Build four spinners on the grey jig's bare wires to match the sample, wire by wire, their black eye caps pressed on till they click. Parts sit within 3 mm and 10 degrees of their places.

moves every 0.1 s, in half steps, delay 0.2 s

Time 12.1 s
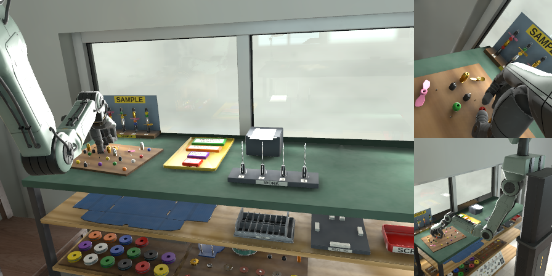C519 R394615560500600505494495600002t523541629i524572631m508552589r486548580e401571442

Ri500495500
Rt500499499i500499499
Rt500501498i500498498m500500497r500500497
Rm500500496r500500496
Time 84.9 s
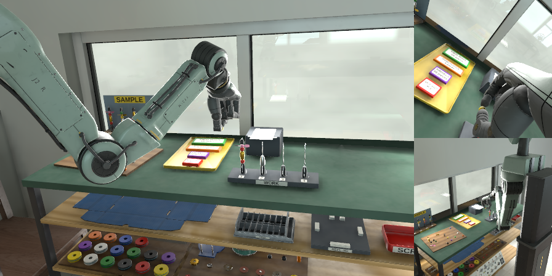C519 R512579494501600505532495595000t522542629i524568631m508553581r486550571e443566426

R585508472501494499500
R564508478
R542508487
R517506495
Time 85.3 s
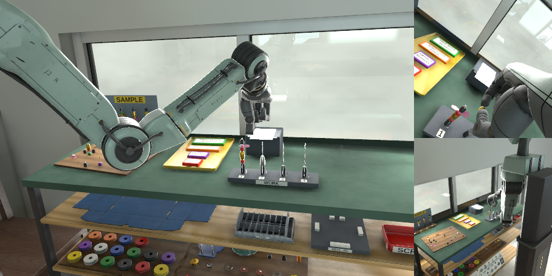C519 R532581488500600506527495596000t522542629i524568631m508553581r486550571e456559425

R503502500t500504498m500501499
hold
R500500500
R500502500499500499500
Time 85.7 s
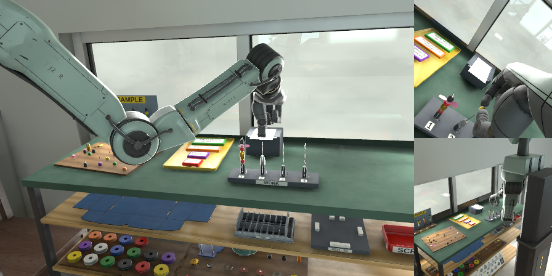C519 R536582487501600506527494596000t522542629i524568631m508553580r486550571e457558425

R500512500500500497500
R497520500500500497500
R497518500
R500514500
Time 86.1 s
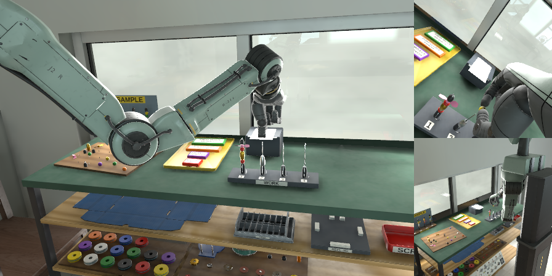C519 R536584486502600506527494596000t522542629i524568631m508553580r486550571e456559425

R500514500
R500514500
R500522500
R500534500
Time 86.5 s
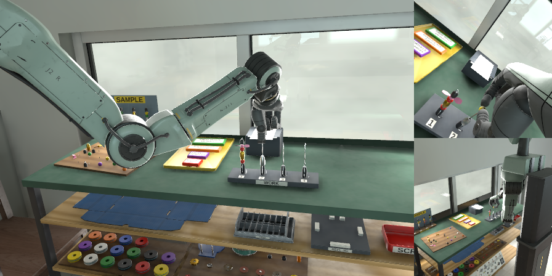C519 R536587487502600505527494596000t522542629i524568631m508553580r486550571e455560425

R500538500
R500536500
R500524500
R500510500t500503499
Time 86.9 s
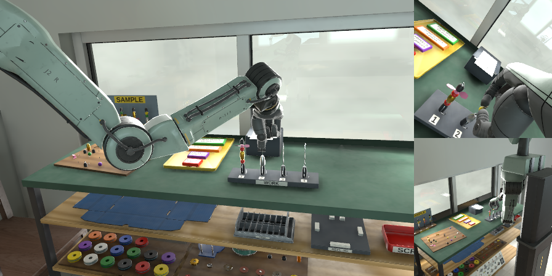C519 R536595487502600505527494596000t522542629i524568631m508553580r486550571e453561424

Rt500501500i500499500
Rt500499500i500501500
hold
Rt500498500i500502500
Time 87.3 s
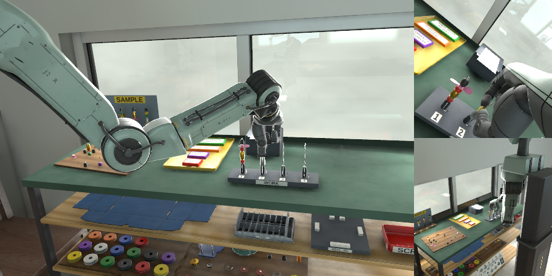C519 R536597486503600505527494596000t522542629i524568631m508553580r486550571e452561424

Rt500497500i499504500m500500502r500499502
Rt500497500i499505500m500499506r500499505
Rt500499500m500500507r500499506
Rm500500503r500500505
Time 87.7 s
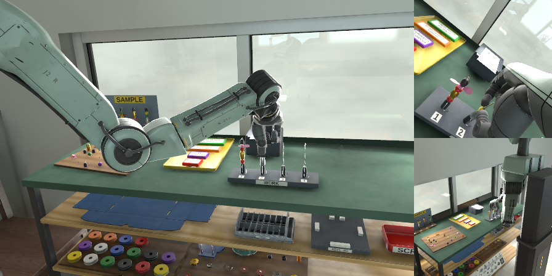C519 R536597486503600505527494596004t522539629i524571631m508553581r486549572e452561424

Rm500500503r500500504
hold
hold
Rm500500502
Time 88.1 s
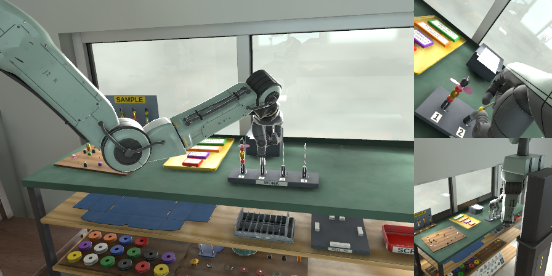C519 R536597486503600505527494596005t522539629i524574631m508553587r486549579e452561424

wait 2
R500482500
R499460501
R499442501
R491436505
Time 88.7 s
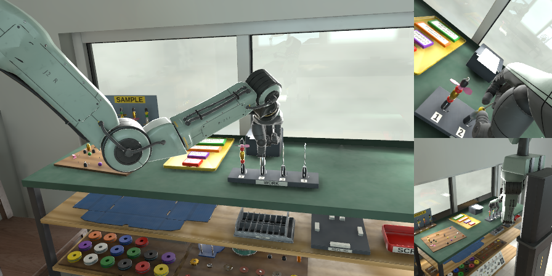C519 R536594487503600505527494596005t522539629i524574631m508553589r486549580e453561424

R466448519500494500500
R440466535500488500500
R421484547499484501500
R412494552499482501500
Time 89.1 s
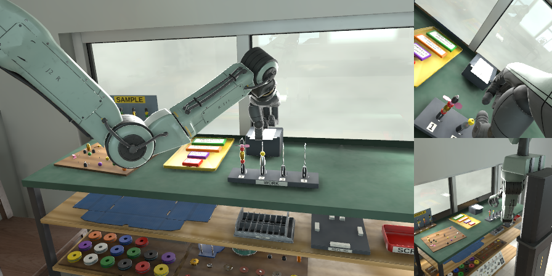C519 R528581491503600506523494597005t522539629i524574631m508553589r486549580e452561426

R409502555500482503500
R409504555501480501500
R409508555501480501500
R409510555501482501500
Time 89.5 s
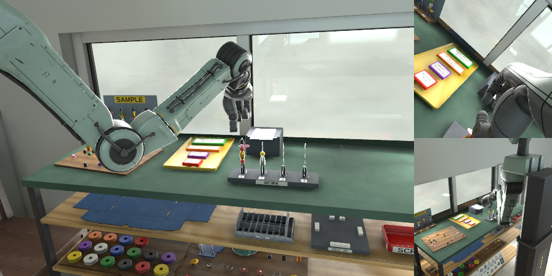C519 R511581501502600505511494599005t522539629i524574631m508553589r486549580e444565430

R409512555499482501500
R409514555499482501500
R409514555501482501500
R409514555501480501500
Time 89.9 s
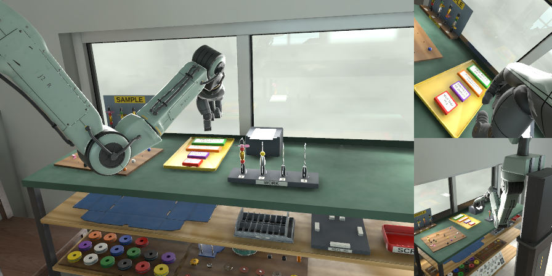C519 R491583513502600505497495600005t522539629i524574631m508553589r486549580e435567433

R411514553501480501500
R411516553501482501500
R411516553501482501500
R409516555501482501500
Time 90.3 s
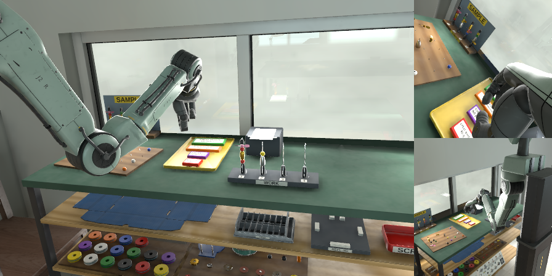C519 R470587526501600505482495598005t522539629i524574631m508553589r486549580e428569437

R411514553501482501500
R411514553501482501500
R411514553501482501500
R409514555501482501500
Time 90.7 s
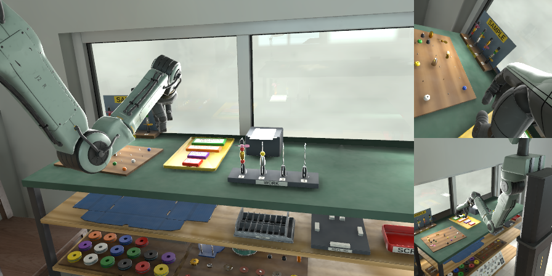C519 R450590538499600505468495595005t522539629i524574631m508553589r486549580e422568441

R409514555501482501500
R411514553501482501500
R412514555501482501500
R411514553501482501500
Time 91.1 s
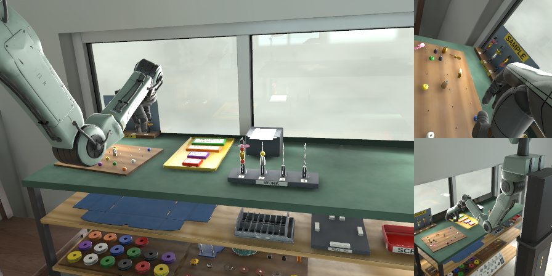C519 R429594550498600504455495589005t522539629i524574631m508553589r486549580e417566448

R411514553503482500500
R411514553501482501500
R411514556501482501500
R412514555503482500500
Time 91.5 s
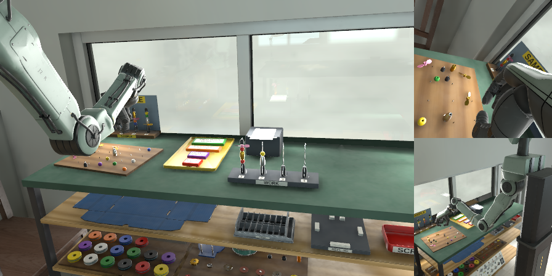C519 R409597562498600504443495582005t522539629i524574631m508553589r486549580e412562458

R415516552501484501500
R424520547501486501500
R450528531
R476530516503498500500
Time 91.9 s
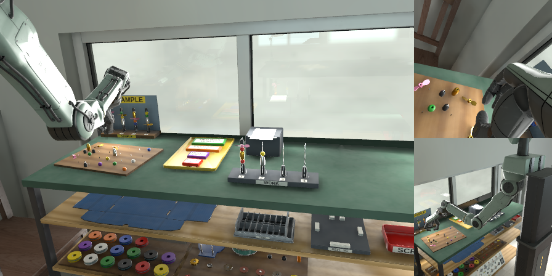C519 R389601574497600503433496574005t522539629i524574631m508553589r486549580e406555469

R494518505
R501504501
hold
hold
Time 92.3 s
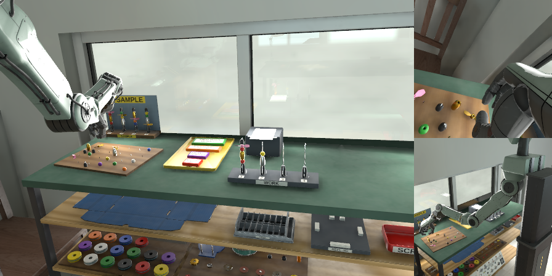C519 R384606577497600504431495572005t522539629i524574631m508553589r486549580e405553471

R500524500
R499544499500500503500
R499540499
R500526500
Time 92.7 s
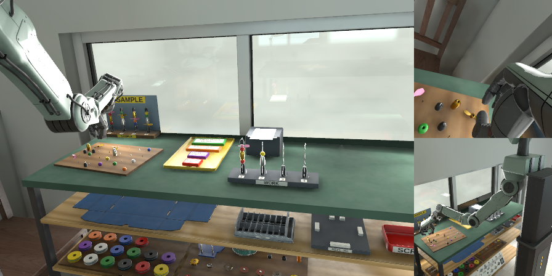C519 R384610577497600504431495572005t522539629i524574631m508553589r486549580e405554470

R500514500
R500508500
hold
hold
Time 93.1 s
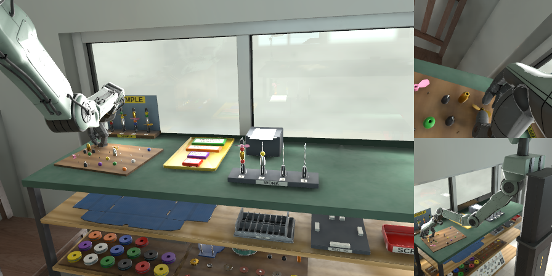C519 R384615577496600504431494572005t522539629i524574631m508553589r486549580e405553471

Rt500501500i500498500
Rt501505500i501495500
Ri501495500
Rt500504500i501494500
Rt499503500i500495500
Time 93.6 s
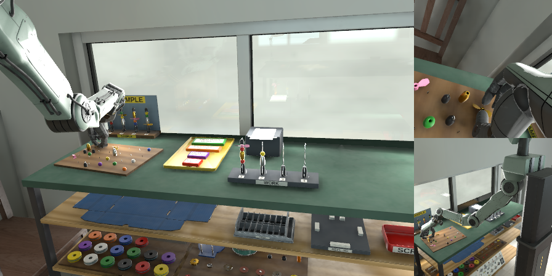C519 R384615577496600504431494572001t522542629i524571631m508553589r486549580e405553471

Rt499503500i500495500
Rt500499500i500499500
Rt501501498i501498498m500500499r500500499
Rt501502498i501497498m500500496r500500496
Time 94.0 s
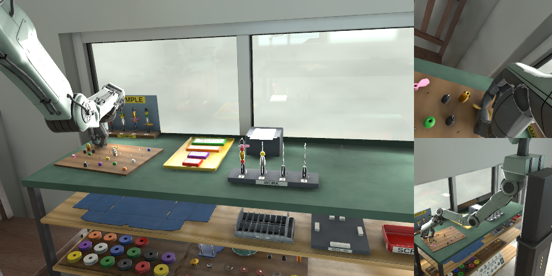C519 R384615577496600504431494572000t522544629i524566632m508553589r486549580e405553471

Ri501496498
Rt500503499i500497499m500500496r500500496
Rm500500496r500500497
Rm500500496r500500497
